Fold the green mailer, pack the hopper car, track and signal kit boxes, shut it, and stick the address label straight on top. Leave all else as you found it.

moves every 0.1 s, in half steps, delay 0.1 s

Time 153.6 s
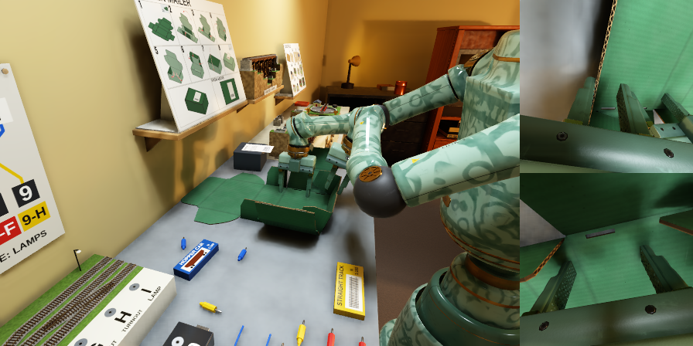C524 R535616462497599490594500466079e604560493 L558600439476597508409475533025e558560365

L496510501489498470500
L507508498490500475488
L504506499494500484500
R505514497500500500511 L498506499
R500482500 L496512499
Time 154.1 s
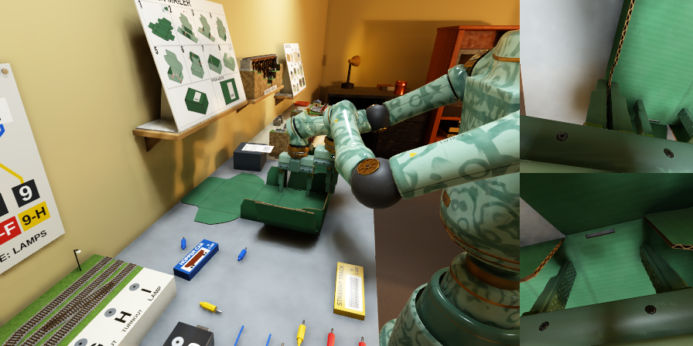C524 R535616462497599490594500466079e604560494 L557601439499600500406499534003e558558368

R492444506502500499500 L496516499
R472416517504500499500 L498518499
R456418523505500497500
R442432530
R438444539504500499500
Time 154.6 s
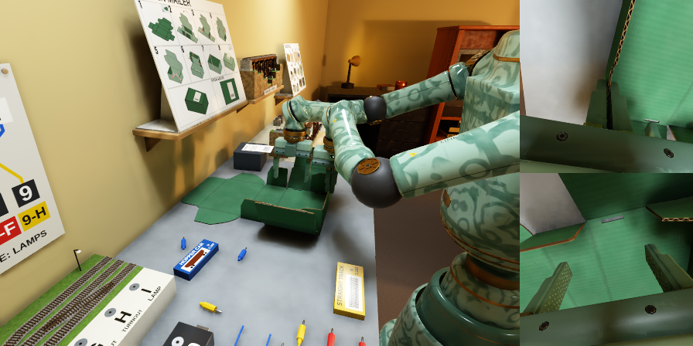C524 R530602465498600493594500466090e599552494 L557601439500600500406500534003e558558369

R455470552504500499500
R475496560506500500500
R490532545506500500500
R499560520504500499500
R500570506504500499500
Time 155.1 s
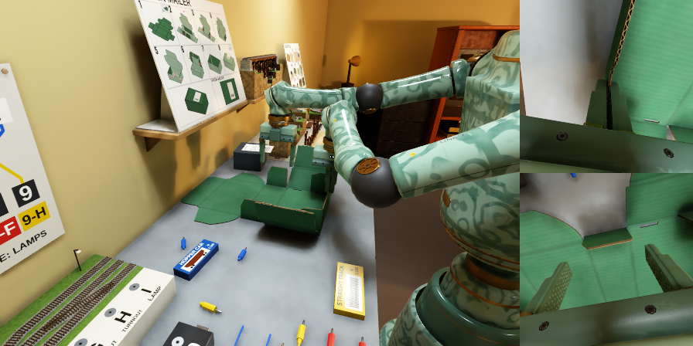C524 R521597477499600497594499466090e592543488 L557601439500600500406500534003e558558369

R499558502506500500500
R498534499
hold
hold
R499502502
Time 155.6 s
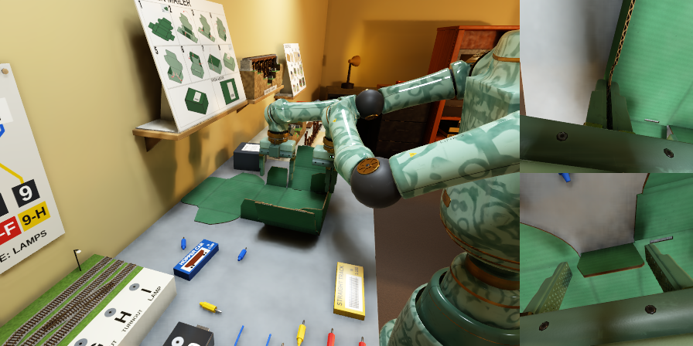C524 R521608478500600500594500466090e592546485 L557601439500600500406500534003e558558369

hold
hold
R498502501
R496504501
hold
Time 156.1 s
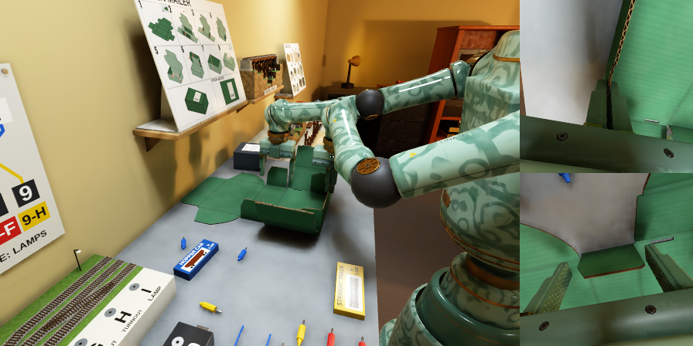C524 R521608478500600500594500466090e592547485 L557601439500600500406500534003e558558369

R498502501
hold
hold
R510500501 L498518499
R523500500
R526500497
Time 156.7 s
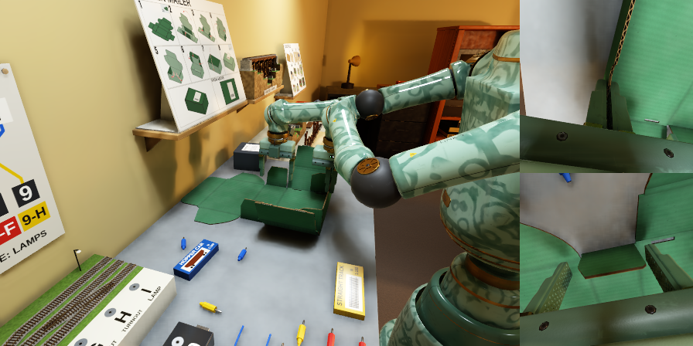C524 R521608478500600500594500466090e593547485 L557601439500600500406500534003e558558369

R522496494 L498518499
R519492493
R520490495499500498500
R523486492
R528482489
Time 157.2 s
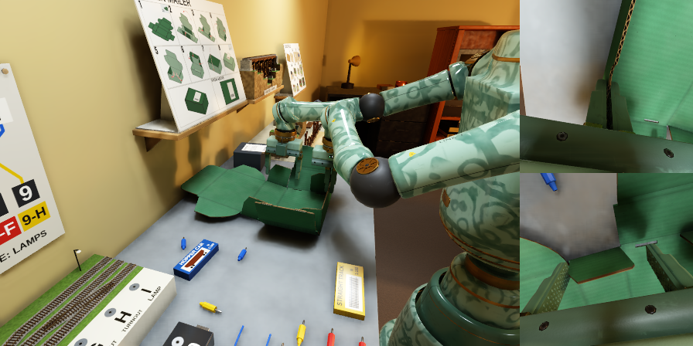C524 R526606477499600501594502466092e598551493 L557601440500600500406500534003e558558369

R532482488
R537484487497500495505
R542486484
R544490483
R544496483
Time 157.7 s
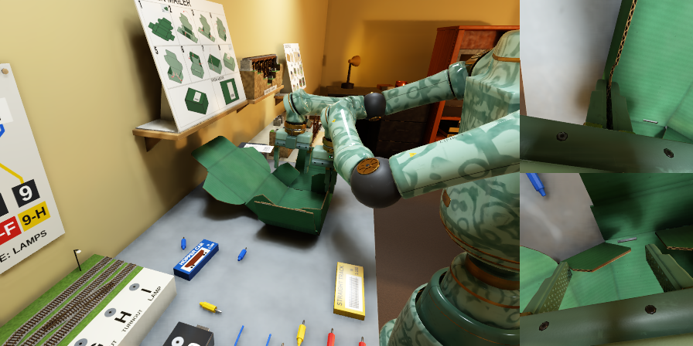C524 R533599474497600501594503466090e602551500 L557601440501600500406500535003e558558369

R545500485498500491505
R543506485
R542512484
R537516487
R532518488497498495507
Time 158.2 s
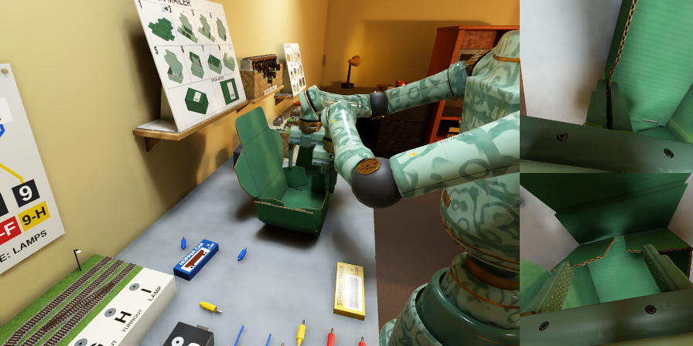C524 R544597470498600501594502465085e607552506 L557601439500600500406500535003e558558369

R521518493
R510516494497500495490
R507516496499500496494
hold
hold
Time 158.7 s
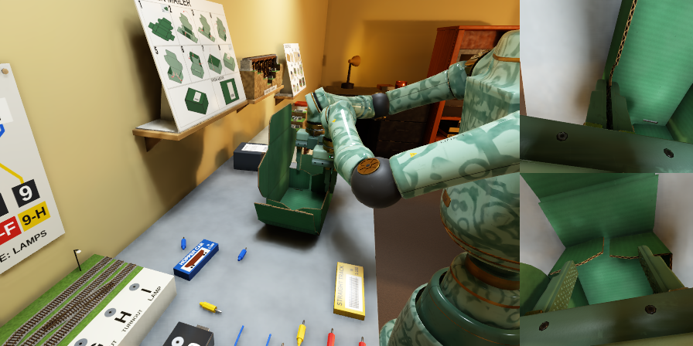C524 R548598469499600500594501466074e609553507 L557601440501600500406500535003e558558369

hold
hold
hold
L496514499499498502519
L496502499
L498456501500498500500
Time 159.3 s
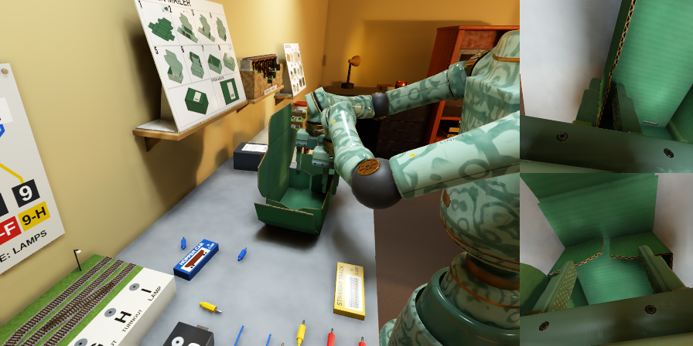C524 R548598469499600500594501466076e609553507 L557602439500600500406500534022e558559369

L497408497501496498500
L483396477503488497500
L466410451504476493539e460438450
L450436426506460485500e466460420
L439460413507448481500e475476400
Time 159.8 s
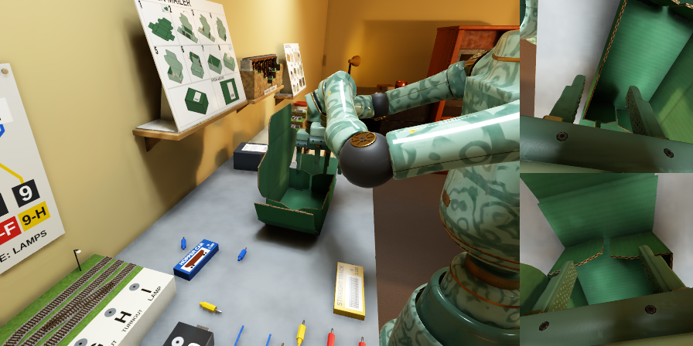C524 R548598469499600500594501466076e609552507 L552581432503600503402502522061e550545363

L434472407508442479500e486484392
L434474406508440479500e494486393
L435478404508442479500e503488397
L433484403508442479500e511492399
L436502406508442479500
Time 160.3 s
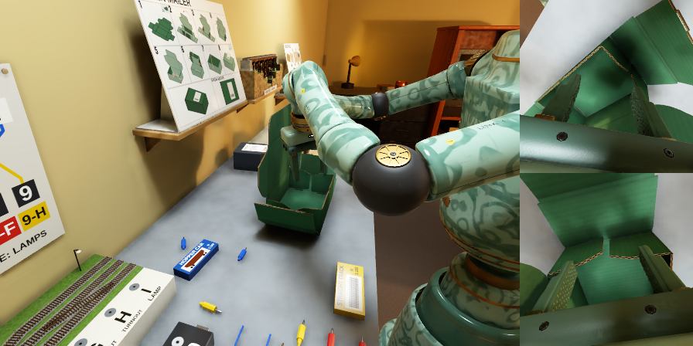C524 R548598469499600500594501466076e609552507 L535574407516597516407520470061e547541336

L436522406508440479500
L441536411507442481500
L446548417507442481500
L454556432509442482500
L463562446509444484500
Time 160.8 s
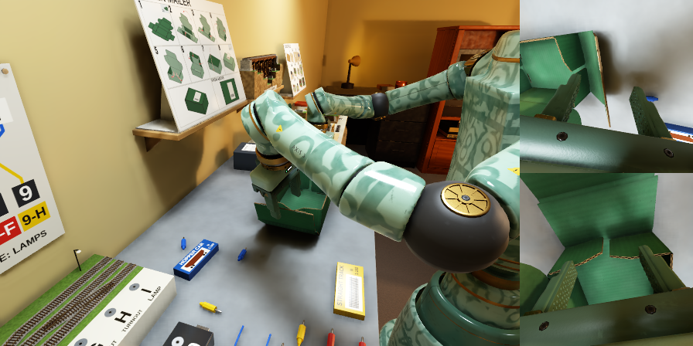C524 R548598469499600500594501466076e609552507 L519582384520592534441539430061e554543314

L480566476506454487500
L498566508505468491500
L508564525502482494500
L511552528
L507528519
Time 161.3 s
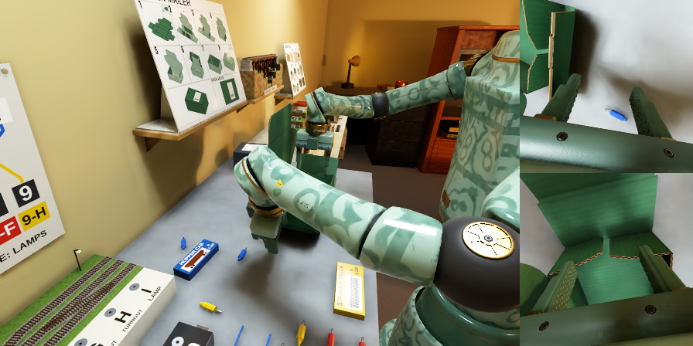C524 R548598469499600500594501466076e609552507 L516598382517588544469547417061e560551309

L502510507
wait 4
L499500502
hold
hold
hold
L504488516
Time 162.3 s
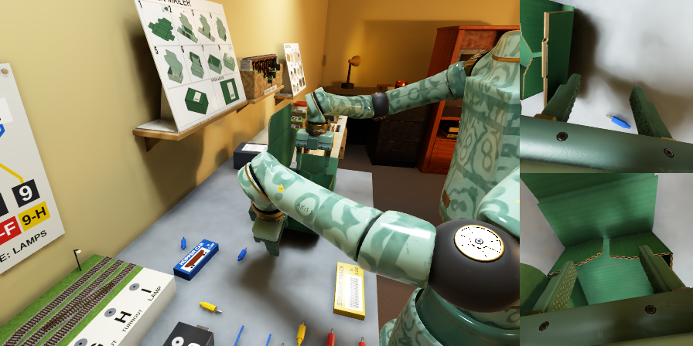C524 R548598469499600500594501466076e609552507 L517601384517588544469547417061e560553311

L511474536e494502515
L525458569499500502500
L536450595498500501497
L537462601493500502500
L533486592491500504492
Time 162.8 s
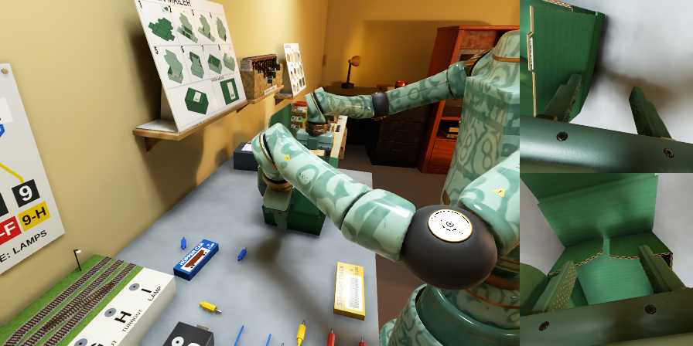C524 R548598469499600500594501466076e609552507 L523592400516589543469545417058e556552317

L528508578491500504500
L524522563488500505496
L517528546486500507500
L511532528484500506500
L504538509479500507500
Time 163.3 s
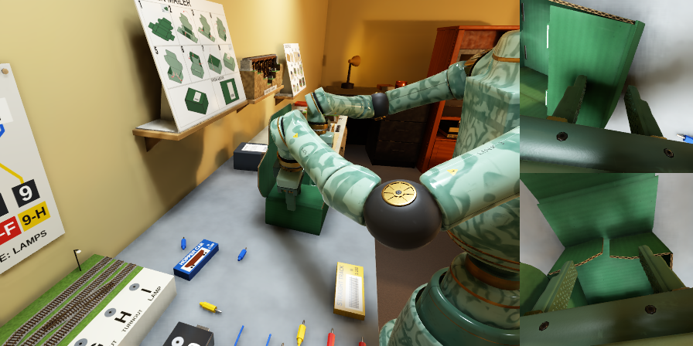C524 R548598468499600500594501466076e609552507 L529595416511594532467534412047e552552333

L500540500475500510497
L496534493474500512500
L495528488475502510500
L498536493473500509500
L501546502475500510500
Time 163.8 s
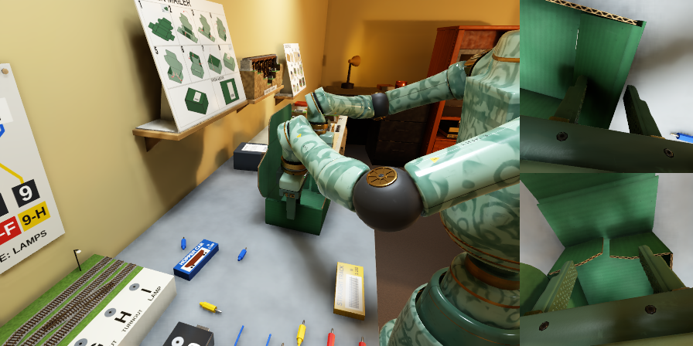C524 R548598468499600500594501466076e609552507 L528604416504599510465511407045e550551342

L503542505484500506500
L500530500493500502494
L499516498
L499506498500500500483
L499498498
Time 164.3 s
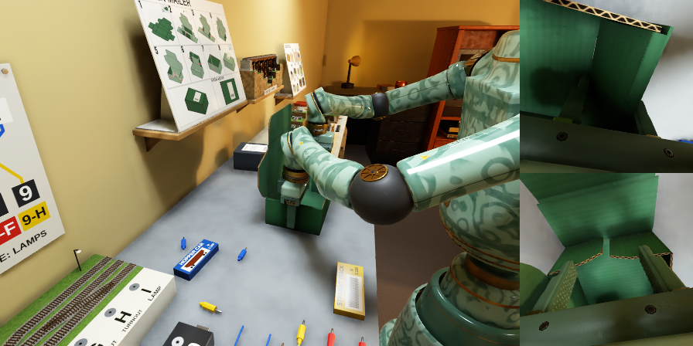C524 R548598468499600500594501466076e609552507 L529612416500600500465500406029e551553348

L498496493498500499490
L498494493498500501490
L496496493498500501490
L496496493498500501490
L497496495496500501490
